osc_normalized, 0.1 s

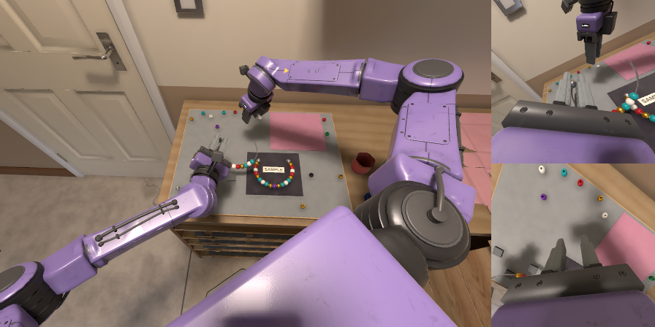R 561 -344 928, 28 2 -96, 15 -99 2, 30. L 494 -193 972, 72 -68 -14, -63 -56 -54, 13. Base. Head -32 58. Camera 108 -37 1502, 44 -28 -85, -54 -84 0

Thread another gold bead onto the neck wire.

[0.105, -0.070, -0.077, 0.014, -0.060, 0.010, 0.36, 0.000, 0.000, 0.000, 0.000, 0.000, 0.000, 1.00, 0.000, 0.000, 0.000, 0.000, 0.000]
